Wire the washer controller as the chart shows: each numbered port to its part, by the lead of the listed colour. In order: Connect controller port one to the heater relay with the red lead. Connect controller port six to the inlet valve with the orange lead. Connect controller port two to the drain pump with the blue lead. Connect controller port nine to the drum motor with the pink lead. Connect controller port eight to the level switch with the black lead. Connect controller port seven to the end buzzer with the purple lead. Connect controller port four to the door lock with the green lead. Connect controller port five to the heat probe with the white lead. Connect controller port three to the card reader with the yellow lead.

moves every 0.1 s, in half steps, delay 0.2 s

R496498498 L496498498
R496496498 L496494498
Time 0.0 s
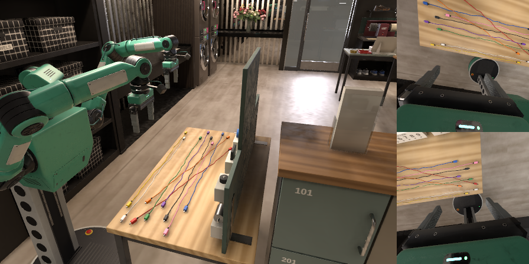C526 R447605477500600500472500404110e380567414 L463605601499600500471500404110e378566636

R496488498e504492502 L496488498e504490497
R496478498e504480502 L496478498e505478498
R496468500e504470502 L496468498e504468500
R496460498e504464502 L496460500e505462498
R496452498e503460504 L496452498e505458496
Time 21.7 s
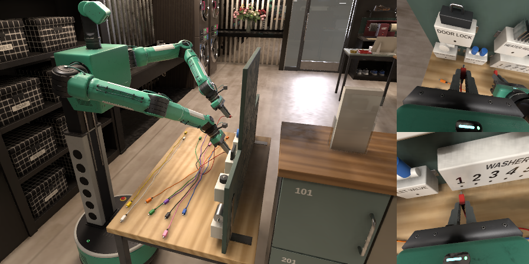C526 R544695575561577480470500405013e450606530 L544660619561576480470500405013e476573705

hold
hold
R496500495 L497498496
R494500494 L496496495
hold
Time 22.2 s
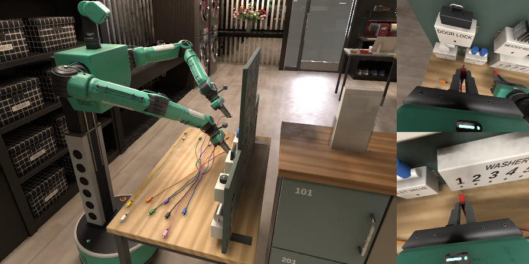C526 R544695575561577480469500405013e450606530 L544660619561576480470500405013e476573705

hold
L496498498
hold
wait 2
R500490496497500494500
R504484493495502488500
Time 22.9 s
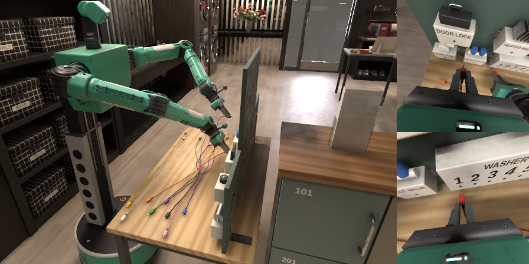C526 R543695574561577480469500405013e450606530 L544660619562576480470500405013e476573705

R511484492497502489500
R516490491
R516496491
R516498491
R522498489
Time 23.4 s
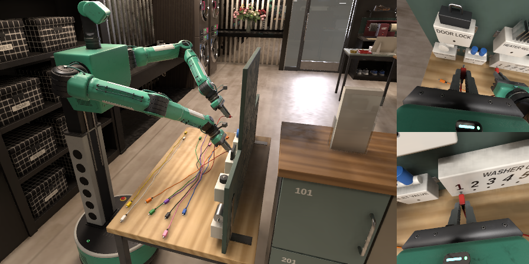C526 R546693573565573478468500405013e450606531 L544660619562576480470500405013e476573705

R527498488
R522498489
hold
R509498491
R503498495
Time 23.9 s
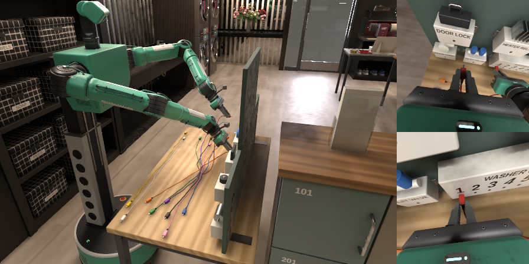C526 R548693572564574478468499405013e449607533 L543660619562576480470500405013e476573704

R497498496
hold
R496496498
hold
hold
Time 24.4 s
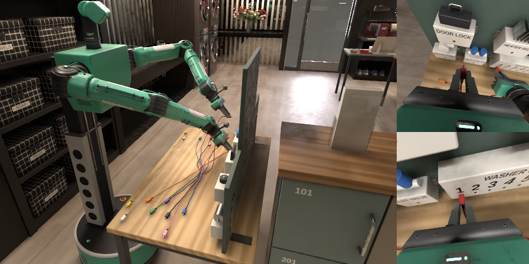C526 R548693572565573478469500405013e450606532 L544660619562576480470500405013e476573705

hold
hold
hold
R496494498
hold
hold
R495494497499500497515
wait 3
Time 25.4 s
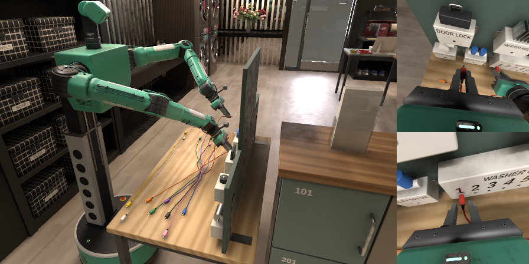C526 R548693572566572478469500405028e450606531 L544660619562576480470500405013e476573705

hold
hold
R485486503
R466466509
R445446509500504500500
R426436503502508501500
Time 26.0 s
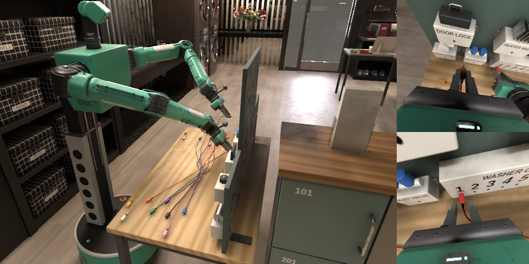C526 R545690573566572478469500405028e451603528 L544660619561576480470500405013e476573705

R411432488502514501500
R403438470500522500500
R401450455499530502500
R406462446501536503500
R414474440502538501500
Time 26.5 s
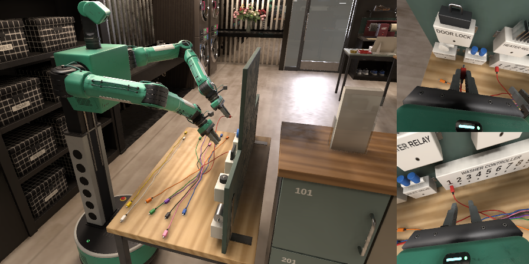C526 R522674569562572469454501411028e452588514 L544660619562576480470500405013e476573705

R423488437500540500500
R431500435499542502500 L498498492
R437508436501542503500 L498498478
R441512436502540501500 L499500465e520498463
R441512436502540501500 L499500456
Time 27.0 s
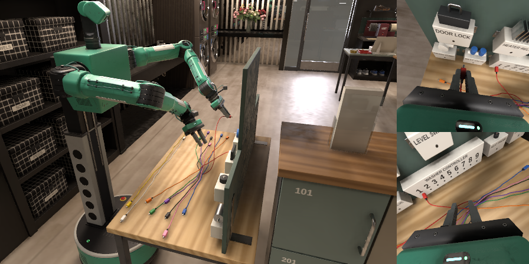C526 R503671553547573450426501433028e449587503 L544660617561576480470500405013e477573703

R441510436500540500500 L498498453
R442508439500540500500 L497498455
R441510441502540501500 L494502456
R441510441502540501500 L495500454
R442510439500540500500 L498500453
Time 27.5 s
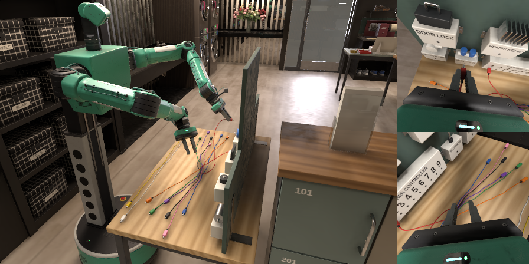C526 R488675536526574438407502463028e445592492 L544661606561576480470500405013e482574694

R441510441500540500500 L498500453e519502456
R440510442502540501500 L497500455e517498457
R443510442502538501500e479496463 L497500455
R440512442501538503500e476498460 L496502457
R444506444500540500500e471502457 L500496454
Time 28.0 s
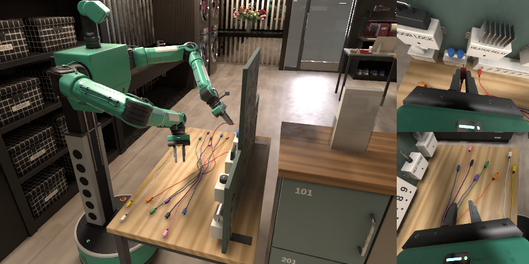C526 R473678520502575434400502499028e438595481 L544662593561576480470500405013e486575683

R441510445500540500500 L497500455
R442510443502538501500 L495500454
R442512443502538501500e468490458 L497500464
R441516445502540501500e469486460 L498498478
R445524447500540500500 L498498492
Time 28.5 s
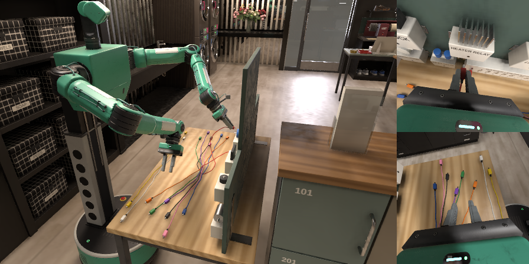C526 R458682505478576439406501535028e429595468 L544662582561576480470500405013e489576673

R444540449502538501500
R448548453502534501500
R459546462500526500500
R473532474500518500500
R487512491 L499498502
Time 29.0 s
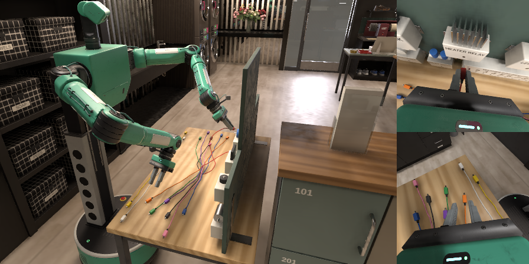C526 R446691493461576449421500561028e420598460 L544662581561576480470500405013e489576672

hold
hold
R499498502
hold
hold
R501500503 L498498504
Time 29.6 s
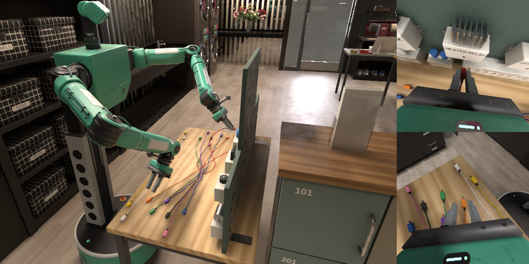C526 R444694491458577451424500565028e417600458 L544662581561576480470500405013e489576672

hold
hold
hold
L511494497500502500500
L525492496
L525494496499502502500
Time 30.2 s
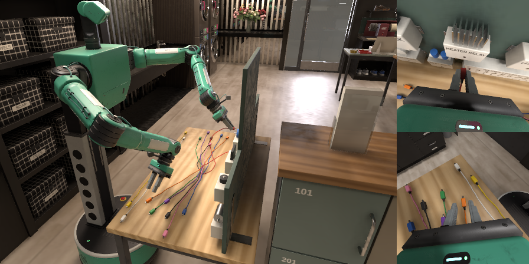C526 R444694491458577451424500565028e417601458 L545662581561576480469500405013e489576672

L521496495
L516496495
L516496495e503498481
L520496493
L524498493
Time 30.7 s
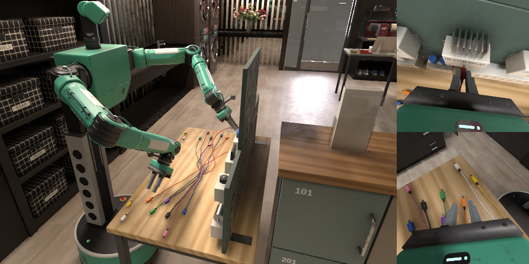C526 R444694491458577451424500565028e418601458 L550661580560577479468499405013e490576670

L522498494
hold
L508496498
L500496500
R500500500 L497496501
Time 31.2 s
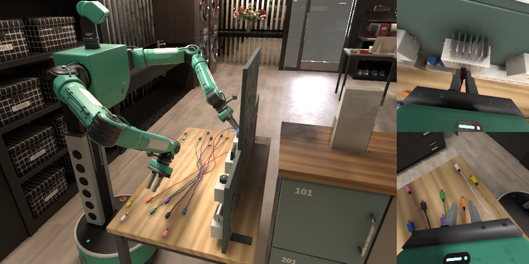C526 R444694491458577451424500565028e418601458 L552661579559578480468499405013e490576668

L495496502499500497500
hold
hold
hold
hold
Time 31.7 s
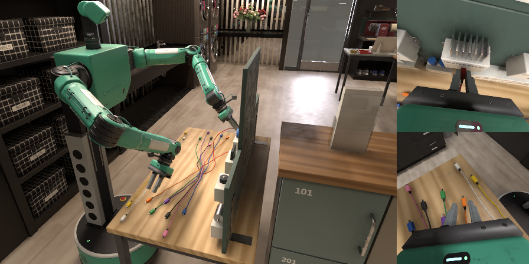C526 R444694491458577451424500565028e418601458 L552662579561577479468499405013e490576669

L495496502500500500515
hold
hold
hold
hold
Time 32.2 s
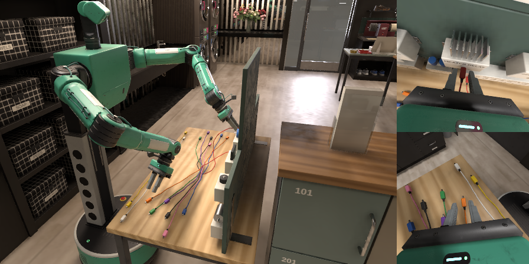C526 R444694491458577451424500565028e417601458 L551661580560577479468499405028e490576670

hold
L485492503
L462478511
L438468526500496500500e493480530
L421470544500490500500e488480546
L420482559500482500500e488490543
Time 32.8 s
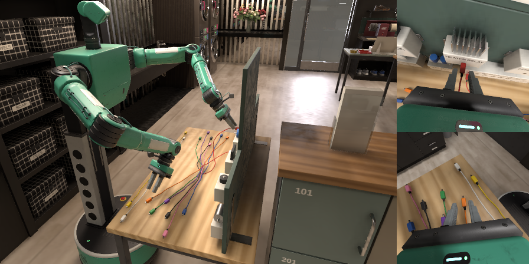C526 R444694491458577451424500565028e417601458 L544658582561577480469500405028e489573674

L430498569500472500500e489502537
L453516570500466500500e493514526
L481522560500462500500
L499530552500462500500
L508536548500462500500
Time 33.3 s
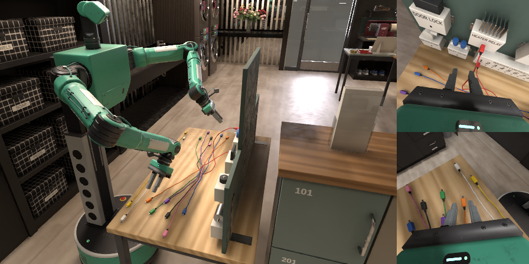C526 R444694491458577451424500565028e418600458 L530658598564577496494499400028e486574684

L515534547501462498500
L516534545501462498500e506524481
L516532545500462500500
L515532543500462500500
L515534543500464500500
